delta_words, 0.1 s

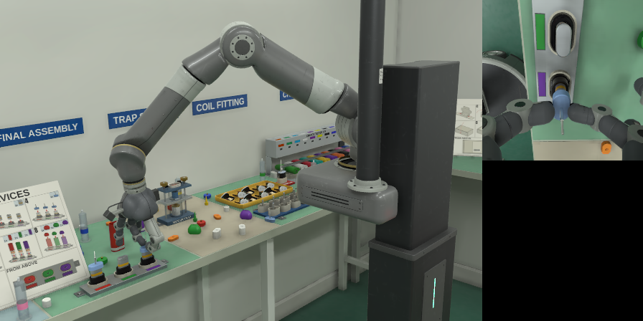R -280 569 1317, 6 99 13, -68 -6 73, 14, tips 0 -21 158, 30 95 176, 0 16 160, -30 95 176. Base. Camera 1434, -1 24 97, 100 3 0

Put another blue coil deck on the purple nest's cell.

R right 0 open 6t500496500i500501500m500504500r500500500 B500500500
